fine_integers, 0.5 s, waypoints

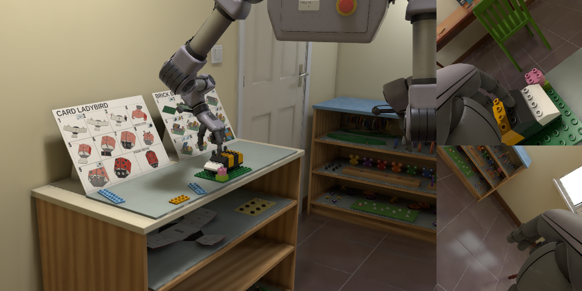R 377 -259 972, 3 -32 -95, 96 -24 11, 96, tips 15 -12 123, 26 105 124, 5 106 125, -16 106 122, -40 102 103. L 297 429 897, 0 0 -100, 28 96 0, 48, tips 15 -3 124, 24 -89 126, 5 -44 74, -11 -40 66, -27 -38 59. Base. Camera -1306 -174 1361, 91 33 -25, 34 -94 1
37672,-25933,97231,22686,17413,-2515,9600,1503,-1207,12306,2592,10543,12444,500,10634,12532,-1610,10619,12174,-3972,10202,10318,29731,42927,89728,-4367,-31077,28,4810,1483,-327,12418,2433,-8913,12608,500,-4362,7415,-1131,-4012,6574,-2708,-3773,5892,0,0,0

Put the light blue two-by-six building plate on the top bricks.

37664,-25917,97172,22688,17412,-2512,9600,1499,-1201,12307,2592,10539,12445,500,10631,12533,-1610,10615,12175,-3972,10200,10320,27891,45128,90446,-5128,-30965,1,3505,1552,-1402,11035,2381,-8082,11414,500,-4348,7349,-1144,-3957,6529,-2721,-3770,5946,0,-1,1
